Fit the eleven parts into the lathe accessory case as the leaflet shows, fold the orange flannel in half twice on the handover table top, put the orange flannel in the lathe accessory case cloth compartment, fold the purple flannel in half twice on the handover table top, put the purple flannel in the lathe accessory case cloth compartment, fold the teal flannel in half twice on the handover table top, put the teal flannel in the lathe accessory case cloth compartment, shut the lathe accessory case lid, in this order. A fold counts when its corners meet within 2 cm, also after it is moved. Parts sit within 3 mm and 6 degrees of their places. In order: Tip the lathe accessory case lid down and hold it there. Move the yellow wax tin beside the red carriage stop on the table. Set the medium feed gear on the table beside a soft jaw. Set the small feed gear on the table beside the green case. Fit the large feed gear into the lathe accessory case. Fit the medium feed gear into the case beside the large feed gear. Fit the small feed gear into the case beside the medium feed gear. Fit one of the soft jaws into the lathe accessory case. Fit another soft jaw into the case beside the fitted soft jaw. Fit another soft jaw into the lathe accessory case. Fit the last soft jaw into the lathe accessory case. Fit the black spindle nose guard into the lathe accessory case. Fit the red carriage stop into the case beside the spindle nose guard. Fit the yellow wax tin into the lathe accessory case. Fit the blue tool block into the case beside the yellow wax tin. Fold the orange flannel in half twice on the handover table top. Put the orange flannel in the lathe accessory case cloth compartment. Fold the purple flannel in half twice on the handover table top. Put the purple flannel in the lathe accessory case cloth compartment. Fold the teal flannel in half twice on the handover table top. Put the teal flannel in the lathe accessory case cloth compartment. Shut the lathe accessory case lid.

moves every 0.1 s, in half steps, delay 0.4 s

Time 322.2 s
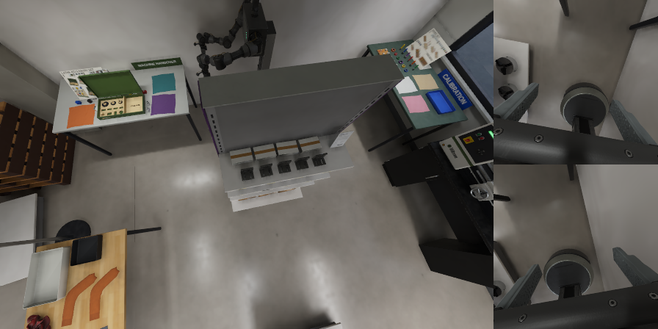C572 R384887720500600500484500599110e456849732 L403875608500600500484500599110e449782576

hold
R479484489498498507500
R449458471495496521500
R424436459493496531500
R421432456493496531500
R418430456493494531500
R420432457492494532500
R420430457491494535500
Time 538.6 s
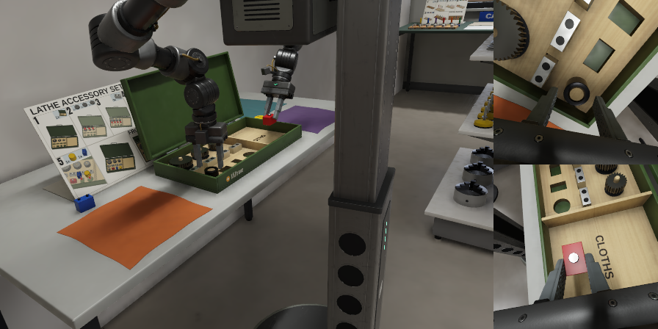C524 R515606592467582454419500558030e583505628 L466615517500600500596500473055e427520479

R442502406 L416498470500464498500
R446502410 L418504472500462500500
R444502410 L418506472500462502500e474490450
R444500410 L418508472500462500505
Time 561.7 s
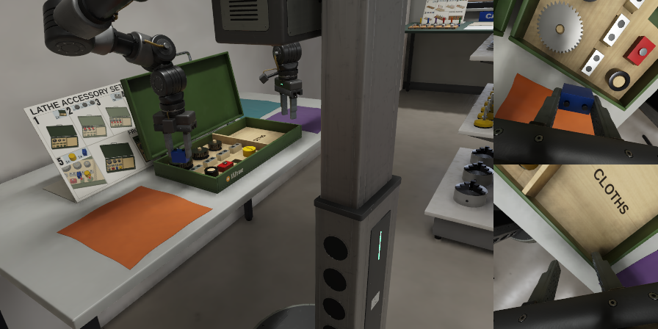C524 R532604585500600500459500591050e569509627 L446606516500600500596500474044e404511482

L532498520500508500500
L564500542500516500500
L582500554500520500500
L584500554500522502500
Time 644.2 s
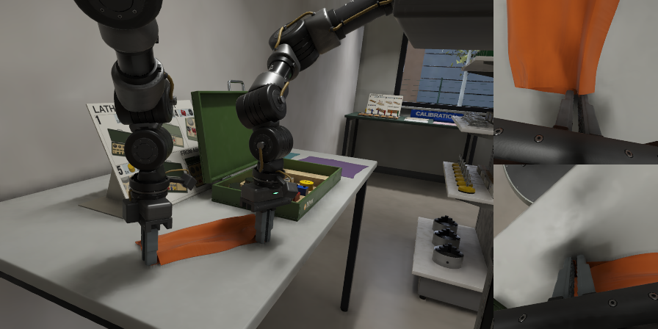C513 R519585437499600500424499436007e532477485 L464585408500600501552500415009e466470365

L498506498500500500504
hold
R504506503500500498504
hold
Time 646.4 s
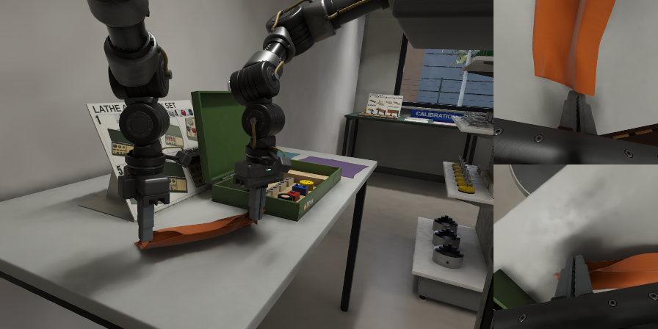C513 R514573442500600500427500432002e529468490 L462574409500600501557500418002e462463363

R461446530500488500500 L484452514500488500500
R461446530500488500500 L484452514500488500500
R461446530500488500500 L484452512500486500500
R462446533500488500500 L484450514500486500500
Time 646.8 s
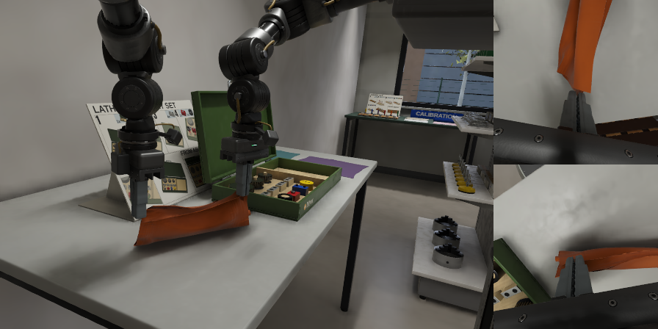C513 R505561449500600500434500425002e528458494 L457563412500600500565500424002e460457363

R462446533500488500500 L484450512498486500500
R462444533500488500500 L484450514500488500500
R461444530500488500500 L484452514500488500500
R461446530500488500500 L482452511500486500500
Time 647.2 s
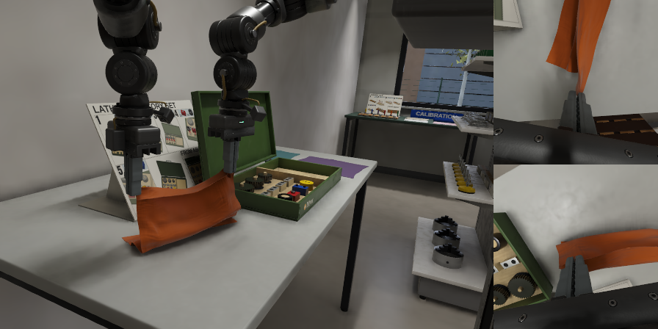C513 R497549455500600500441500420002e526447496 L454553415500600501572500430002e459451363

R461446530500488500500 L484452512500486500500e498466510
R462446533500488500500 L484452514500486500500
R462444533502488500500 L484452514500488500500
R463446531502488500500 L486452514500488500500
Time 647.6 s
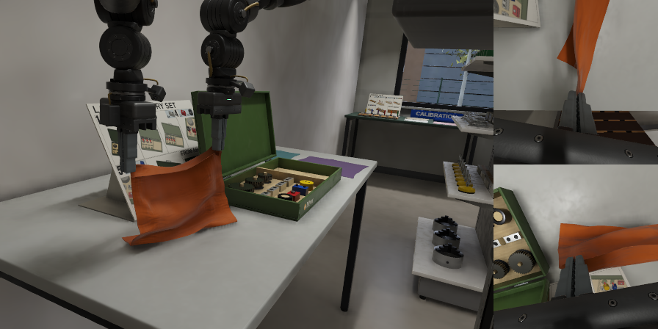C513 R489538462500600500448500415002e526438498 L451543417500600500578500437002e458445364

R461444530500488500500 L484450514500486500500
R461446530500488500500 L484450512500486500500e504460515
R461446530500488500500 L484452512500486500500e506454515
R465448529500490500500 L484454512500488500500e506460515
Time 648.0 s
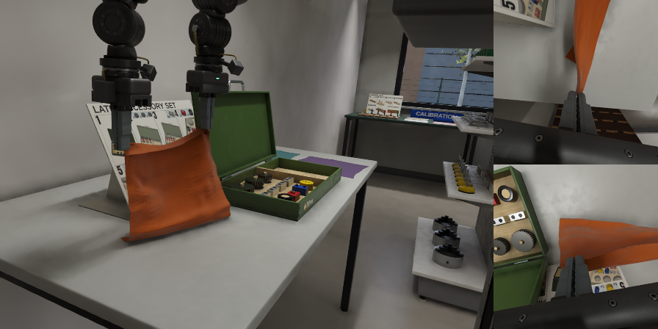C513 R481527468500600500455500411002e526429498 L447533420500600500583500445002e458439365

R476466521500494502500 L491470509
L497488504
hold
R500500500
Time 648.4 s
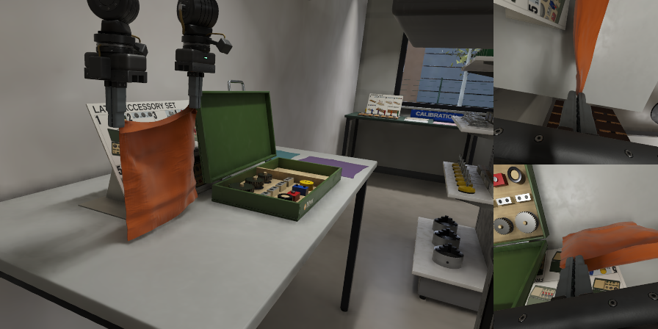C513 R473516474500600500463500407002e525422496 L444523423500600500588500453002e458431368

hold
hold
hold
hold
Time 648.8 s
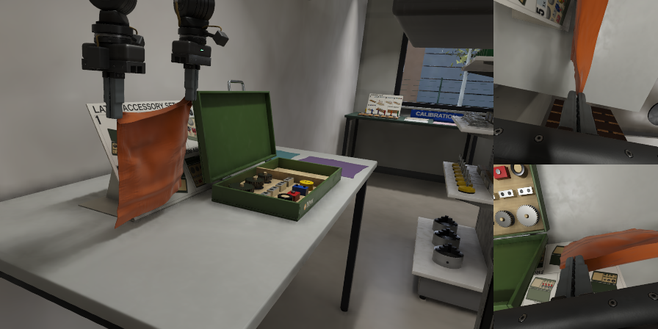C513 R471513476500600500464500407002e525419495 L443520423500600500589500455002e459428369

R500508500 L500510498
R505520497 L503520496
R520536489 L518532491
R538544480 L535538483
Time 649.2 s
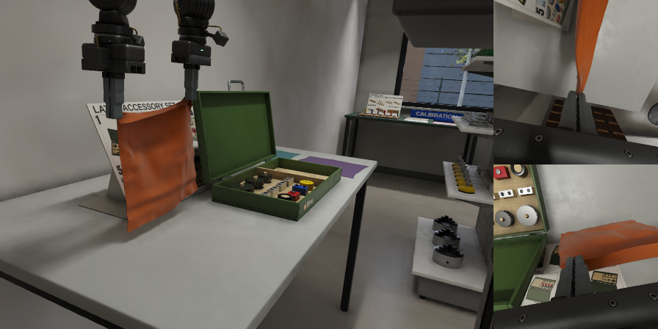C513 R471513476500600500464500407002e525419495 L443520423500600500589500455002e459428369

R548548475 L546544477500498500500
R555548474 L549544473
R553548472e508524515 L548542475
R551548474 L546542477
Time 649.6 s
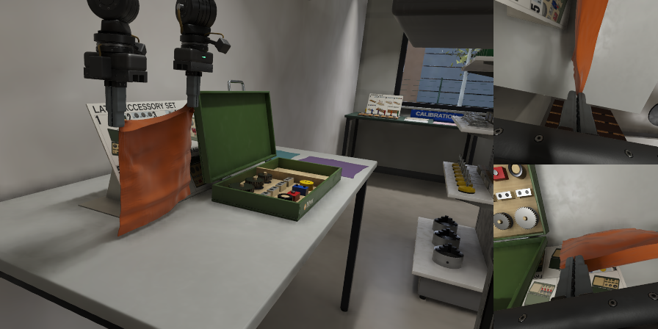C513 R473518475500600500464500407002e525422496 L445525422500600500589500454002e458431368

R551550474500498498500 L546544475
R548548475 L545544475
R551550474 L546544475e500524490
R551550474 L548544475e501528492
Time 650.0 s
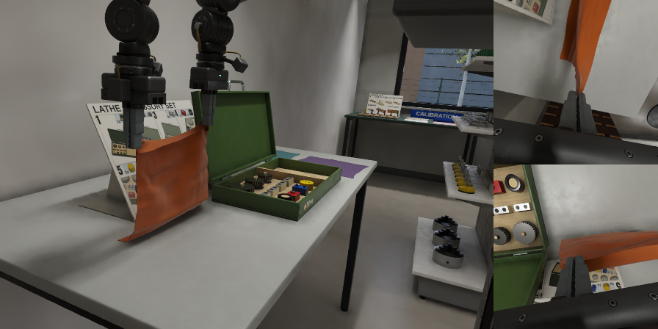C513 R484528469499600500464500407002e527427500 L455534417500600500589500455002e457437363

R551548474 L548542477
R550548476 L548544475
R550548476 L546544475
R551550474 L546544475
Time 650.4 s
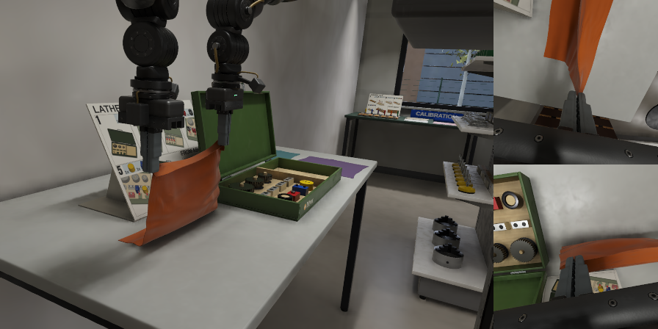C513 R494538464500600500465500406002e528434502 L464543412500600500589500455002e457443360

R551548474 L544542477
R551548474 L546542477
R551550474 L546544477
R551550474e504544488 L546544475
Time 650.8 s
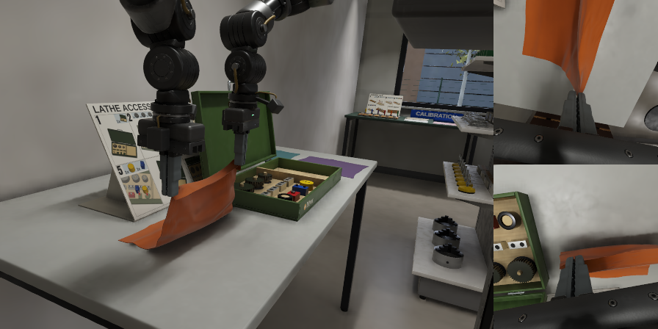C513 R505548459500600500465500406002e529442502 L474552407500600500589500455002e457450358

R551550474e504544486 L546544475
R549548473e506546487 L546542475
R551548474e508548487 L546542477
R551548474e518560491 L546542477
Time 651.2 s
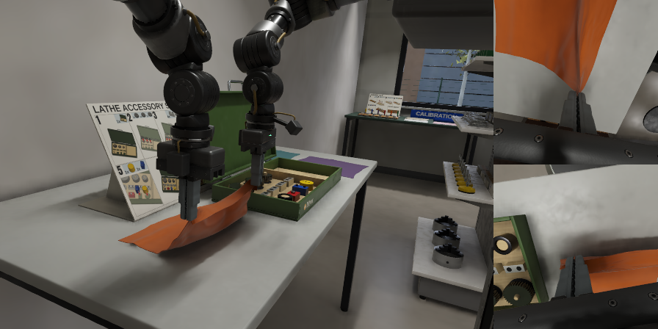C513 R515559454500600500465500406002e530452501 L483561402500600500589500455002e459458356

R553550474e527570494 L548544475
R550550476 L548544475
R550548476 L546544477e518538501
R546544475 L542540478
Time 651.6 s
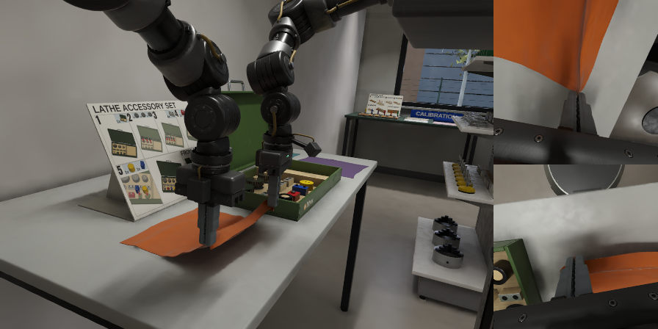C513 R525569448500600500465500406002e531461498 L493570397500600500589500455002e461467355

R531532483 L527530484
R513520492e518528499 L513518492
R502512498e519522505 L505512497
R502512500e519522505 L502512498
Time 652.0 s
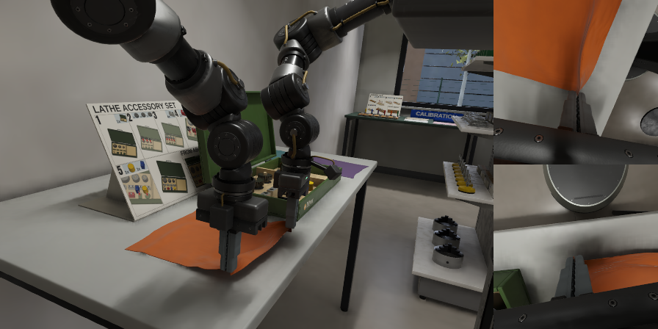C513 R536579443500600500465500406002e536474496 L502579393500600500589500455002e465475355

R502512500 L502514498
R504512499 L502516498
hold
hold
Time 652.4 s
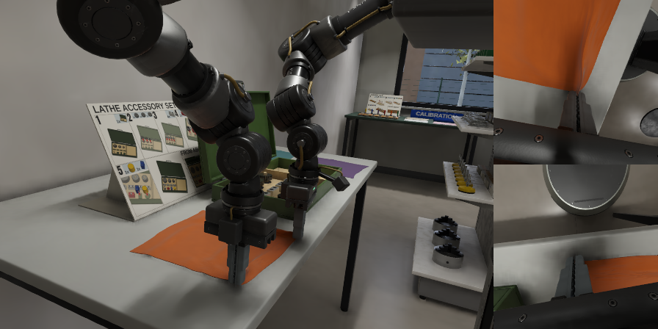C513 R539583441500600500465500406002e539481494 L505583391500600501589500455002e467479354

hold
hold
R500502500500500500512 L500502498498500500513
hold
